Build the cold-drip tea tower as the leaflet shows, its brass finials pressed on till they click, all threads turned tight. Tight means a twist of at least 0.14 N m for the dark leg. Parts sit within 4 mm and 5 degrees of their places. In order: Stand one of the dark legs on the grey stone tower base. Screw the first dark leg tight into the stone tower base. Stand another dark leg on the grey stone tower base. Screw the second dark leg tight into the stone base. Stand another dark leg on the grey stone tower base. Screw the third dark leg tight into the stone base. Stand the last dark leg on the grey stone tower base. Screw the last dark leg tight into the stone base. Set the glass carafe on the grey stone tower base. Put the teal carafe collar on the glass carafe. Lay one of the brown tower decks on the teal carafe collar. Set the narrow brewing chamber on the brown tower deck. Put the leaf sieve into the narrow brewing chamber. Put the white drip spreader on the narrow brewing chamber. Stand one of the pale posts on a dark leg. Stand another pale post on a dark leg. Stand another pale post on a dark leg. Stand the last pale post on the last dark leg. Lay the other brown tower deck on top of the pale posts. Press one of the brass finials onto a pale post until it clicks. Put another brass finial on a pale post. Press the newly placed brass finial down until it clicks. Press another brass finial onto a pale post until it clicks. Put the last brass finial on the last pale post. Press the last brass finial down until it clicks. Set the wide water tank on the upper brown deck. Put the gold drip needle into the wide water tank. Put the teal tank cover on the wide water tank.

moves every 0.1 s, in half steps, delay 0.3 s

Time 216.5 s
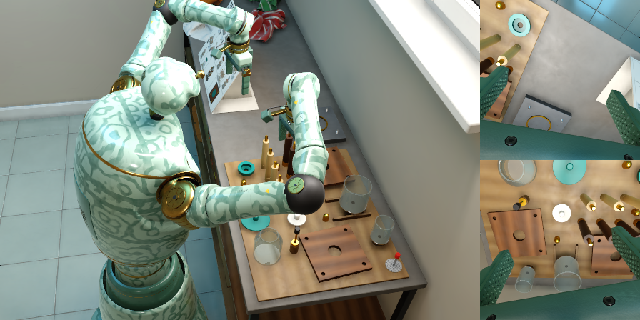C545 R542748511500600499457500590110e541712442 L503752595499600500457500590110e445711635

hold
R498494500 L498494500
R496484497e492480497 L496484497e491476493
R496470497e486464496 L496470497e485456488
R494456497500500498500e482452496 L496456497500500498500e484444484
R496448499e482448500 L496448497e486442484
R500448500e482446500 L498448500e488444484
R500454500e484450498 L500452500e492448487
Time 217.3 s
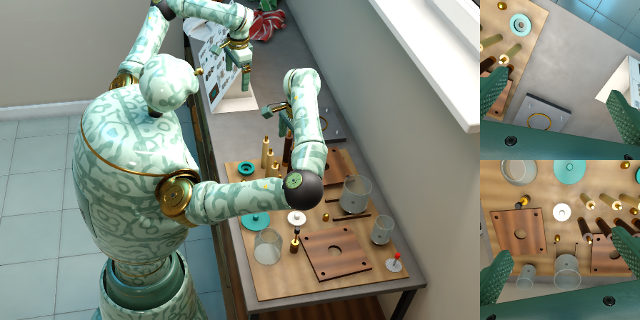C545 R541742511500600499457501590110e538706441 L503746595500600500457500590110e442703633

R498458498e486454498 L500458500e493452489
R498458498e488454498 L498458500e493452489
R500456500e488454498 L498456500e493452489
R500456500e488452500 L500456500e493452489
R500458500e488452498 L500458500e495454489
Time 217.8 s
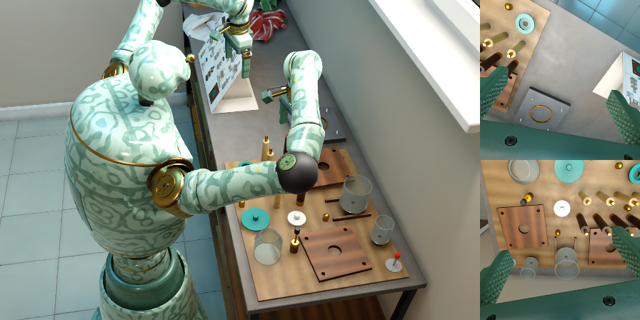C545 R541730511500600499457501590110e534692441 L502734595500600500457500590110e440690630

R500458500e488454498 L500458500e495454491
R500456500e488454500 L500458500e495452491
R500458500e490454501 L500458500e495452489
R500458500e490454501 L500458500e495454491
R500460500e490454501 L500458500e497454492
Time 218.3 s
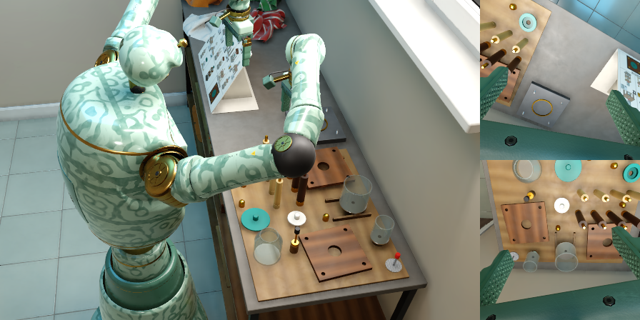C545 R541718511500600499457501590110e531680441 L503723595500600500457500590110e438677627

R502464500e492456499 L500464500e497456494
R502476500e494466499 L500476500e499466496
Re498482500 Le500482498
hold
hold
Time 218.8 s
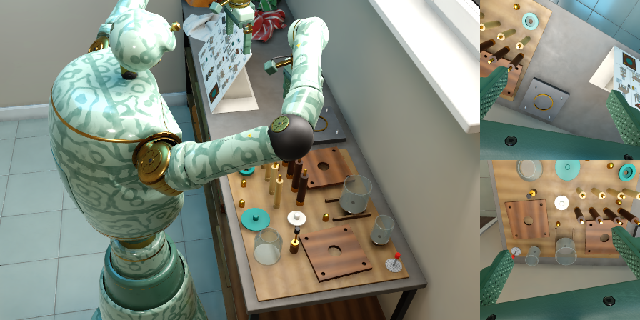C545 R542709511501600499456501590110e529669442 L503714595500600500457500590110e437666625

L500496500500500500500
L498496500
R498496500
B499501497
B498503490
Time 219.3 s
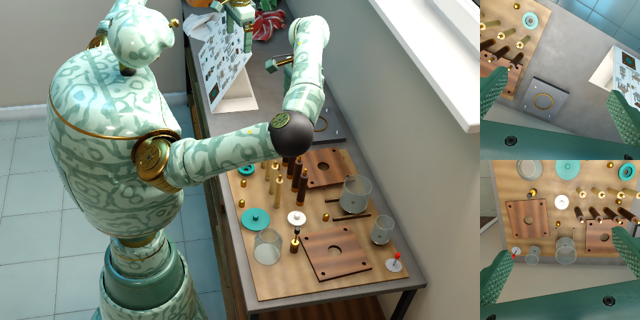C545 R542709511501600499457501590110e529668441 L503714595500600500457500590110e438666625

B497506482
B495509474
B493512466
B492514459
B491517452
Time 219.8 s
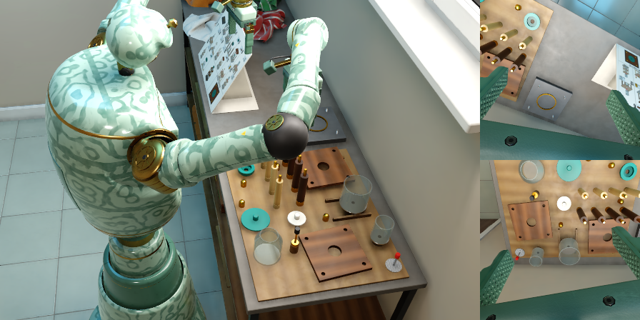C545 R540709507500600499461501592110e524668438 L505714593500600500462500592110e441666626

B490519445
B489522438
B488523433
B488525428
B487527424
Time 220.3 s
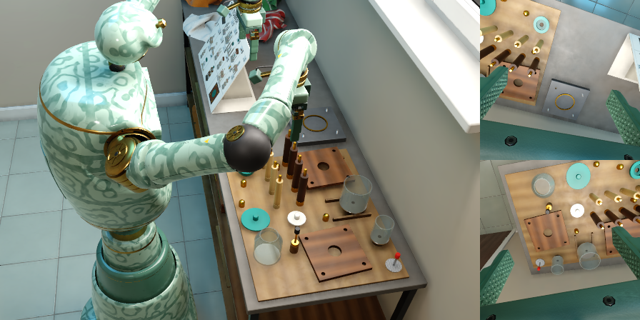C545 R531709493500600499478501598110e502668428 L512714584499600500479500598110e454666628

B486528420
B485529416
B485530414
B485531413
B485531413
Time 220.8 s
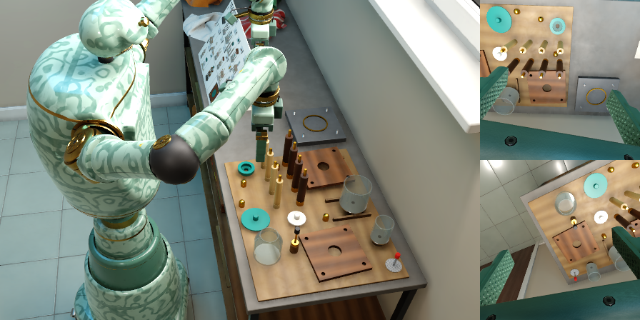C545 R512709475500600499506501600110e466668421 L518714568499600500507500600110e476665626

B485531413
B485531413
B486530415
B486529418
B486528421
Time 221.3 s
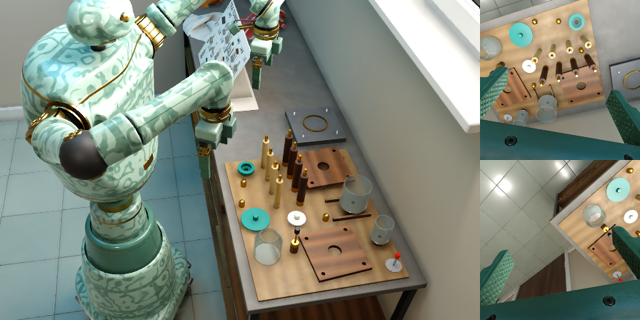C545 R485709463500600499537501593110e425668425 L520714548499600500537500593110e498665617

B487526424
B487525428
B488523434
B489521439
B490519445
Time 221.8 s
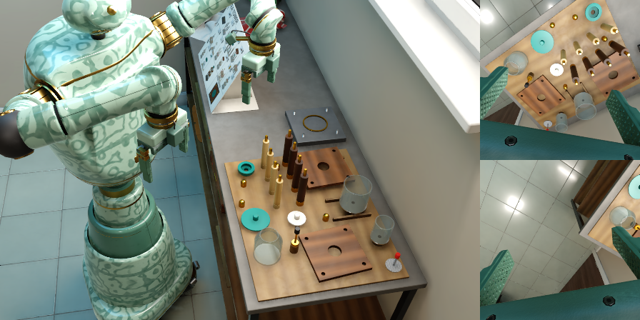C545 R459709459500600499561501579110e390668439 L516713531499600500562500579110e514665603

B491517451
B493514459
B494512467
B495509474
B496506482
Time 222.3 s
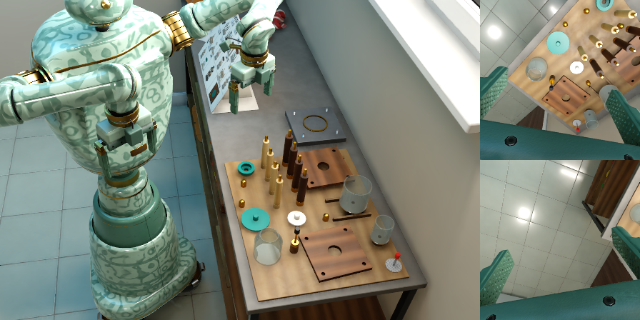C545 R441709460500600499575501566110e370668454 L511713520500600500576500565110e523665591

B498503490
hold
hold
hold
hold
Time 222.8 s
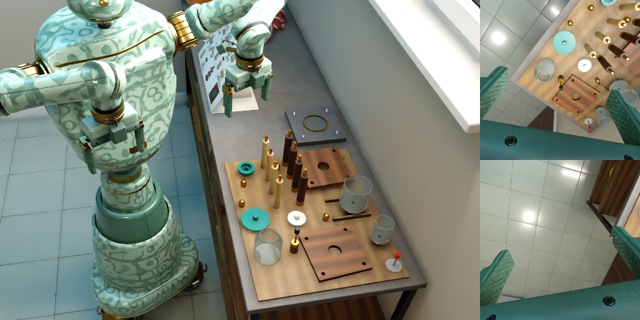C545 R436709461500600499579501562110e365668459 L509713517500600500579500561110e525665587

hold
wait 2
E507498
E528494
E560487
E594480
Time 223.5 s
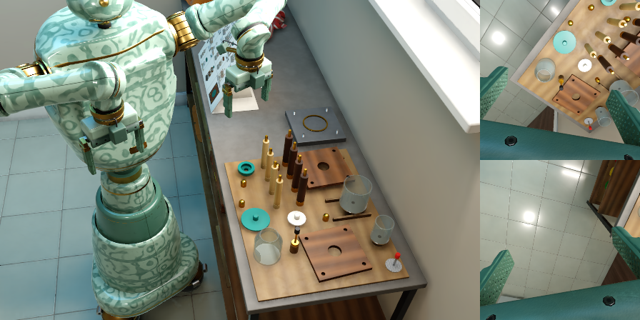C545 R436709461500600499579501562110e365668459 L510714517500600500579500561110e525665587

E623474
E642470
E648469
E640470
E619475
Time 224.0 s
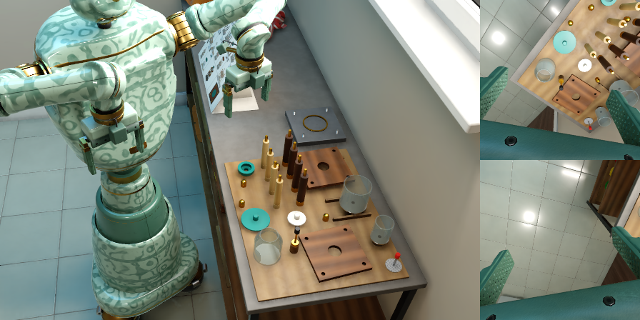C545 R436709461500600499579501562110e365668459 L510714517500600500579500561110e525665587

E587482
hold
hold
hold
hold
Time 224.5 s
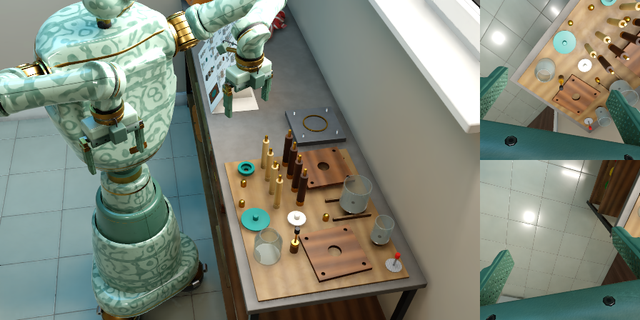C545 R436709461500600499579501562110e365668459 L510713517500600500579500561110e525665587

hold
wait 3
L504506503
L517520508499500504500
L534538516497498508500
L552556525495496509500e540562539
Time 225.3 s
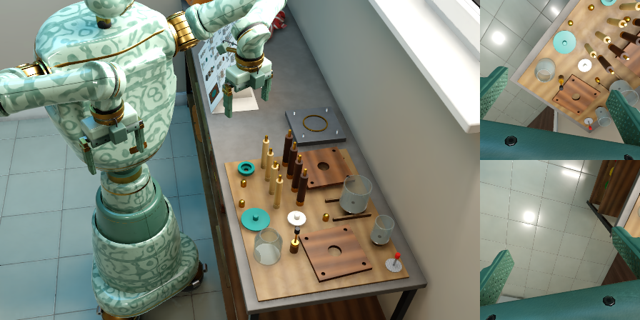C545 R436709461500600499579501562110e365668459 L510714517500600500579500561110e525666588

L562576538493494511500e546584554
L570592553493492511500e542594573
L576604569493488509500e532598589
L578610584495484505500e519602600
L574614603496482503500e503592611
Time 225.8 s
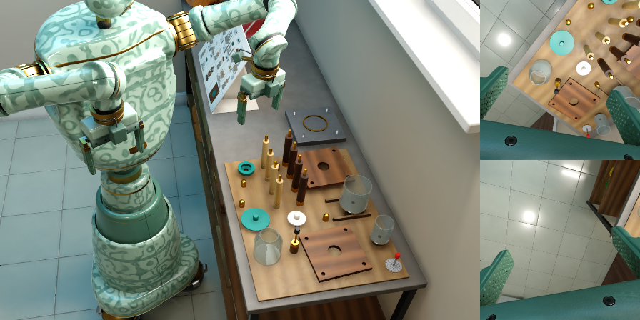C545 R436709461500600499579501562110e365668459 L521728523492600496577509563110e534683599

Re500500500 L568610618500482498500e485578615
L559600627503482494500e470560611
L548584631509482491500e459544604
L537568626511484490500
L527550611511488489500
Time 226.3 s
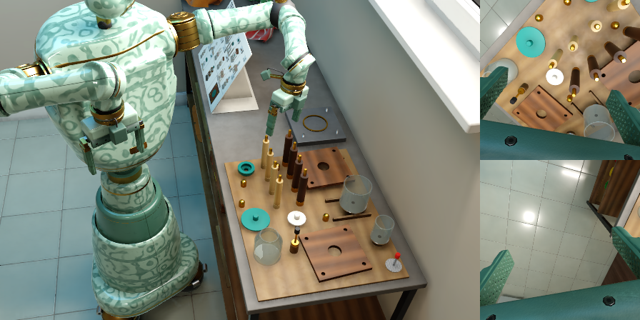C545 R436709461500600499579501562110e365668459 L540756548490599492567513573110e534705627

L520536590509490491500
L512522563507494493500
L504510534
hold
L500500502502498500500
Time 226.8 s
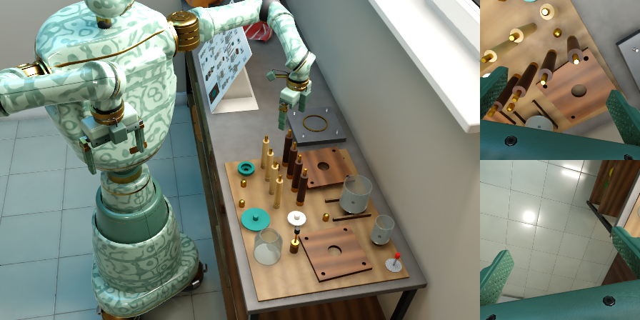C545 R436709461500600499579501562110e365668459 L549771577499600498558502581110e524709646

hold
L500498500
L498502498500500500460
L497512496500502500500
L497530496500502500460
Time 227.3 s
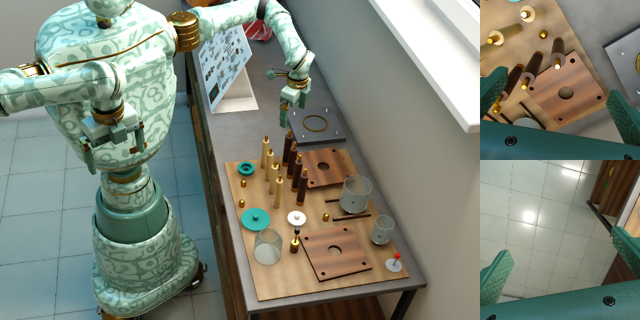C545 R436709461500600499579501562110e365668459 L549772579500600500557500582110e524709647

L498548498500500500484
L498562500
L498568500
L500568500
L500568500
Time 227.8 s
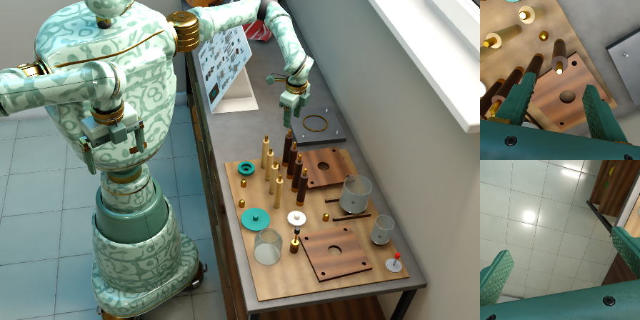C545 R436709461500600499579501562110e365668459 L549779579500600500558500582054e525710645

L500566500
L498558500
L498546500
L500532500
L500520500
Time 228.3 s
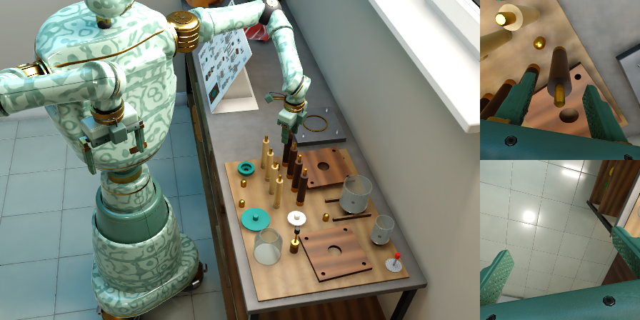C545 R436709461500600499579501562110e365668459 L549797579499600500557500582054e528712640

hold
hold
L500498502500500500460
hold
L500500500
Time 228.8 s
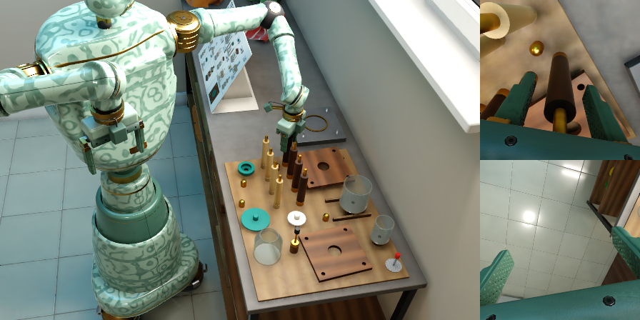C545 R436709461500600499579501562110e365668459 L549804579500600500557500582054e529713639

hold
hold
hold
L500486500
L500472502500498500500
L503456510500492500500
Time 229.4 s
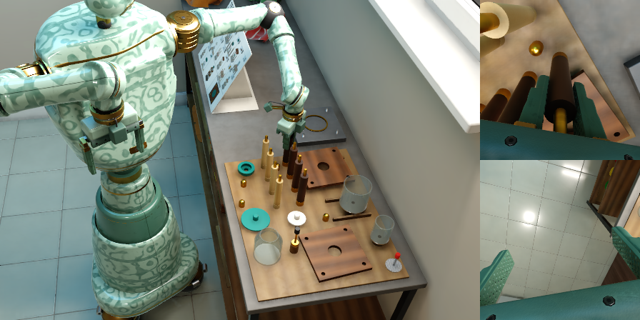C545 R436709461500600499579501562110e365668459 L549804579500600500557500582025e529713638

L508450517500486500500
L514454526500476500500
L521466536500468500500
L524478541500464500500
L524486543500462500500
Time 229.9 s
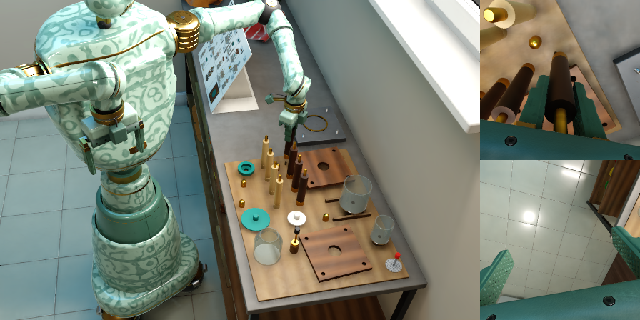C545 R436709461500600499579501562110e365668459 L550795581500600500551500586025e527712642

L524490543500460500500
L524494545500460500500
L524494543500462500500
L526496545500460500500
L526496543502460500500
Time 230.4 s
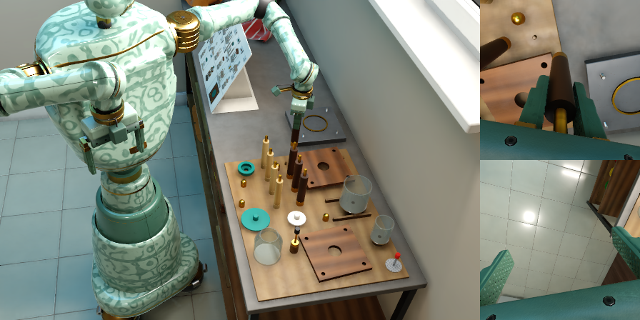C545 R436709461500600499579501562110e365668459 L557790593500600500517500599025e521710650

L524496545502460500500
L524496543500462500500
L524496543500462498500
L524496545500460498500
L524496545500460500500
